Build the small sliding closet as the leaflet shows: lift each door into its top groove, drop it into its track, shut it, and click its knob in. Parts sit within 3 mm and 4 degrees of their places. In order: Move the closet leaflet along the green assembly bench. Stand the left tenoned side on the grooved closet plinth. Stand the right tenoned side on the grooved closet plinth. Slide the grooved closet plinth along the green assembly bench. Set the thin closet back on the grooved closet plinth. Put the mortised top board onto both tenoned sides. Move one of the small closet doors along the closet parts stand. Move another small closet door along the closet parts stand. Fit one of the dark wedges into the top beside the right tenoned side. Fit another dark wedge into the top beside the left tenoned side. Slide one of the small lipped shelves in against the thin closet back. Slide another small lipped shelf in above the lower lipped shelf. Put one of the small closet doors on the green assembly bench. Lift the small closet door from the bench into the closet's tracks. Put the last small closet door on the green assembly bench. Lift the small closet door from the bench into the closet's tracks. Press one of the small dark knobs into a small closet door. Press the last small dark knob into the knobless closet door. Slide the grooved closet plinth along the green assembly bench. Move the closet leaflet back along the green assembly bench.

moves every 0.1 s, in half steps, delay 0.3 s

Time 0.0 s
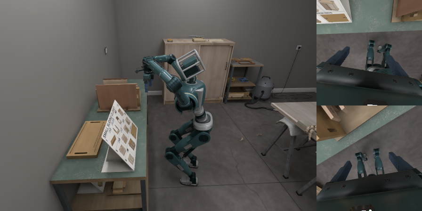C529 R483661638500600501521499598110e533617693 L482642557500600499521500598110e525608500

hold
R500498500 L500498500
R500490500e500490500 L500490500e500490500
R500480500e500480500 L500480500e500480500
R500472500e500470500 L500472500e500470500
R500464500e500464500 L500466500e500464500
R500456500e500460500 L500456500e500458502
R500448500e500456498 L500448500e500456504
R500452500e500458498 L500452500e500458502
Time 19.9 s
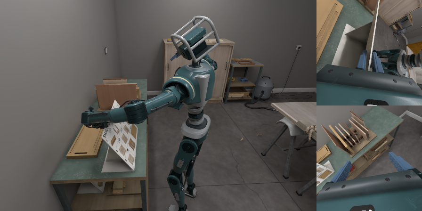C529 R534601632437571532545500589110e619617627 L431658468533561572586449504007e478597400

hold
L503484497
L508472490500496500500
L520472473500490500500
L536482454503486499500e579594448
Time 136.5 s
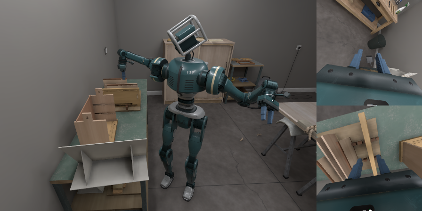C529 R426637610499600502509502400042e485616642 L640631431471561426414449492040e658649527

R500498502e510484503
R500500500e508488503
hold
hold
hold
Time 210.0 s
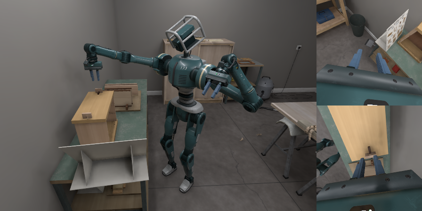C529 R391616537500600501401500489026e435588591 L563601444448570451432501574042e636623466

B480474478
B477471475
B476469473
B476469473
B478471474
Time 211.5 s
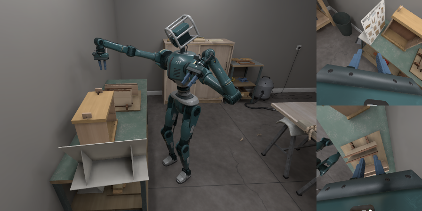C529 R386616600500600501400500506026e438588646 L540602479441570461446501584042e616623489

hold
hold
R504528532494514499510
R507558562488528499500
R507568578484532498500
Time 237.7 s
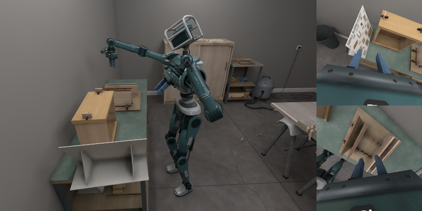C529 R396625640497600499424498566032e464592662 L498601458431570483478501597042e573623440

R509574559500534500500
R513572561501534497500e526522533
R515568560502534496500
R516566562502532496500
R514568563502534496500
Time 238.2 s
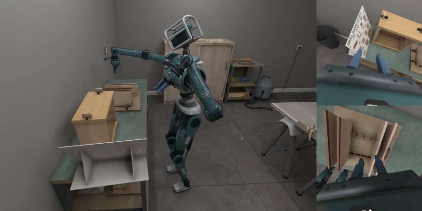C529 R397646655496600500450498586032e470603674 L498601458431570483478501597042e573623440

R511566558501534497500
R509562552501532497500
R509556545499528498500
R506536530500518500500
R502516513500508500500
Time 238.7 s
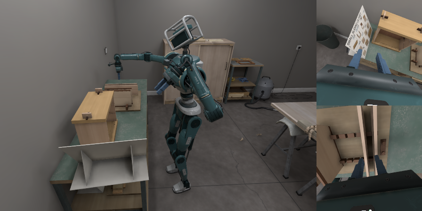C529 R401664671500600503480497598032e475609680 L498601458431570483478501597042e573623440

R501504504
hold
hold
hold
hold
R499500498
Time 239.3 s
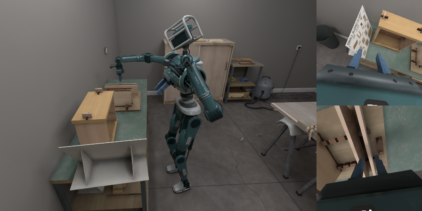C529 R402671677500600502491498600032e477612681 L498601458431570483478501597042e573623440

hold
R499500498
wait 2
R502528499e502502499
R502558499e502512496
R501574502502500499500e495524489
R499578503e493528486
R498562501
R500542500
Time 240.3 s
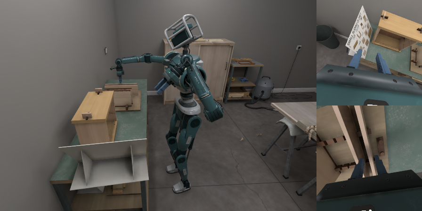C529 R402677677500600502491498600032e476613680 L499601458431570483477501597042e573623441

R500520500
hold
hold
R500500500501500502468
hold
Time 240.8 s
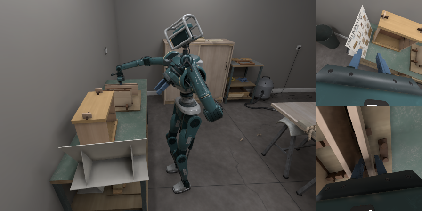C529 R402691677501600503491497600032e474618677 L498601458431570483478501597042e573623441

R501500502500500500500
hold
hold
hold
hold
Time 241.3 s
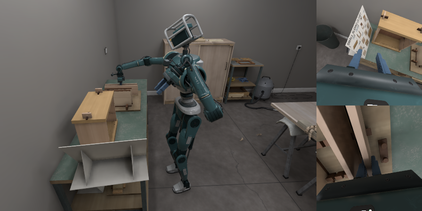C529 R402692677500600503491497600012e475618678 L498601458431570483478501597042e573623441

hold
R500480500
R500458500
R500432500
R500412500
R500398500
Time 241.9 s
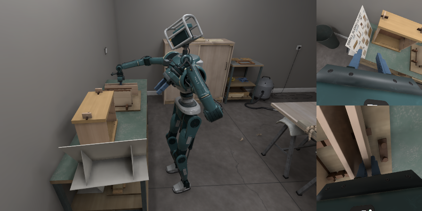C529 R402689677500600503491497600012e475618678 L498601458431570483478501597042e573623441

R501400497
R501404497
R499414498e498464501
R500444500e496474498
R500474500
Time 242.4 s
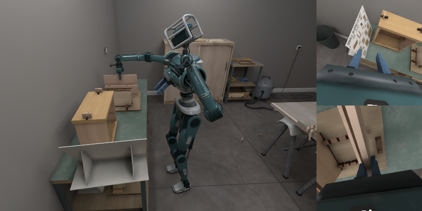C529 R402664677500600503491497600012e477610681 L498601458431570483478501597042e573623441

R500492500
hold
hold
R524480457485494493500 L493516522514506500496
R547462416474488487500 L483530546527512501500
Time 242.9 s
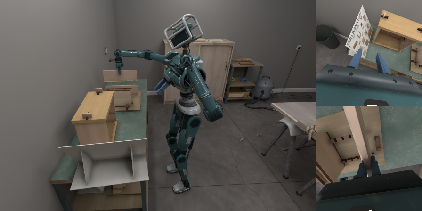C529 R402654677500600503491497600012e477605681 L498601458431570483478501597042e573623441

R554454402471486486500 L482536551533516502500
R555454401470486484500 L482536551534516500500
R555458401469486483500 L480534553533516502500
R555460401469484483500e498498501 L480534553533516502500
R555464401471484483500e497500499 L482532551534516500500
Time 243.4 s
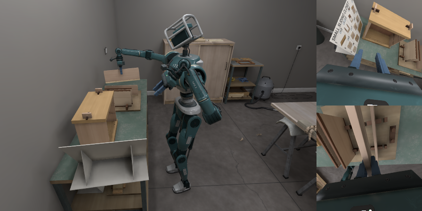C529 R413645657511598483483518597012e479605683 L495609468430571507488479597038e572630443

R557468400471484483500e495502496 L484532550534514500500
R556476398470482482500e493506493 L484532550533514502500
R556480398470480482500 L483532553533516502500
R556486398471480483500 L484530550533516502500
R556490395471480483500 L484530550533516502500
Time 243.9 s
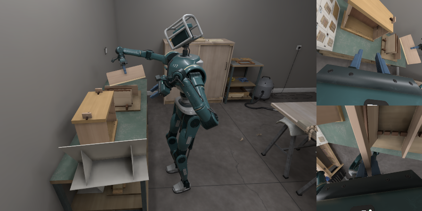C529 R427637633528588463475544586012e479605683 L490617482432564536500451587038e571639446

R555492396471480483500 L483530549533514502500
R554494395471480483500 L483530549533514502500
R551500394470482484500e477524470 L484530550533516502500
R548502394469482487500e476526465 L485528549533516502500
R545504396470482489500e473530458 L486528546533514502500
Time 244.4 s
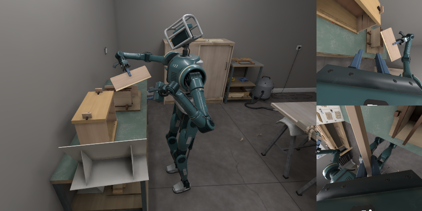C529 R442635605549571449470569566012e474610679 L485626496439548563512427567038e570652454

R544506394470484489500e470534450 L484528547533514502500
R544510394469484490500e471538444 L483528546533516502500
R542512395468484493500 L485528545533516502500
R538510401470486492500 L486528546532514500500
R534508413474488491500 L486528546532514500500
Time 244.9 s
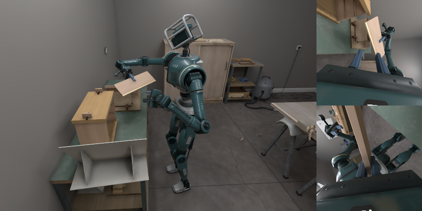C529 R455636577565549442469587539012e467617668 L480634509449523583522410538038e568665466

R523504442482492495500 L485528545533516502500
R509502474492498498500 L485526542533516502500
L486526544532514500500
L487522538526512499500
R500498500 L492516523517508500500
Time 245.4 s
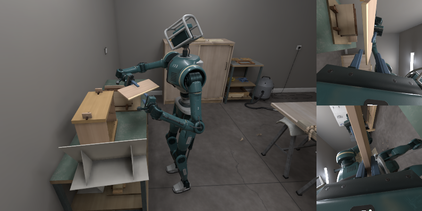C529 R464638555574532441471595515012e462628652 L476641522462494592526404504038e565675481

L497506509507504500500
L499502503
L500500500500500500500
R500498500499500498500
L500500500
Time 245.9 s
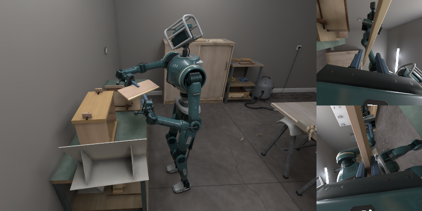C529 R464639555574531441472595515012e462628651 L474645529470478593526404485038e561679491

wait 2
E508500
E531500
E563500
E596500
E618500
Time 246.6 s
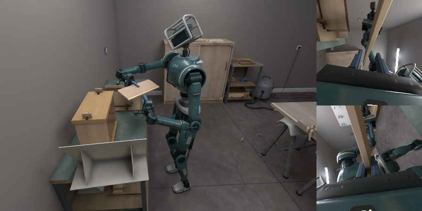C529 R464639555574531441472595515012e462629651 L474645529470478593526404485038e561679491

E625500
E615500
E590500
E555500
hold
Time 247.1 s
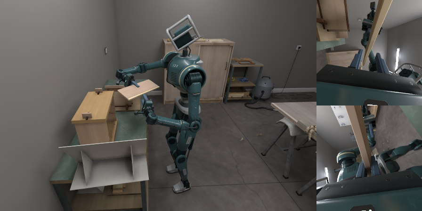C529 R464639555574531441472595515012e462629651 L474645529470478593526404485038e561679491

hold
hold
hold
hold
hold
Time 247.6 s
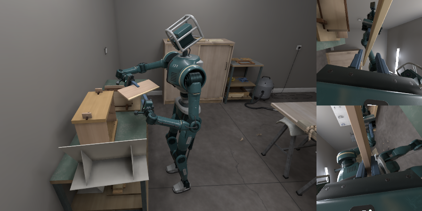C529 R464639555574531441472595515012e462629651 L474645529470478593526404485038e561679491

L493492523502500502500
L483484548
L481484559502498502500
L481486557
L486488546500500500500
L489492530
L495496515
